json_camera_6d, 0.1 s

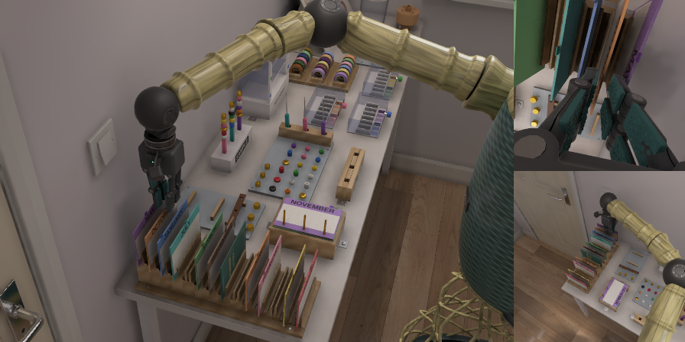R -197 57 1328, -1 77 63, -94 -22 25, 16. Base. Camera 1091, 1 -77 -64
{"arm": {"position": [-0.197, 0.057, 1.328], "rotation": [-0.332, 0.596, -0.731, -0.943, -0.218, 0.250], "gripper": 0.016}, "base": [0.000, 0.000, 0.000]}

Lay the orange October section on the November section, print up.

{"arm": {"position": [-0.198, 0.069, 1.339], "rotation": [-0.325, 0.597, -0.734, -0.946, -0.215, 0.244], "gripper": 0.016}, "base": [0.000, 0.000, 0.000]}
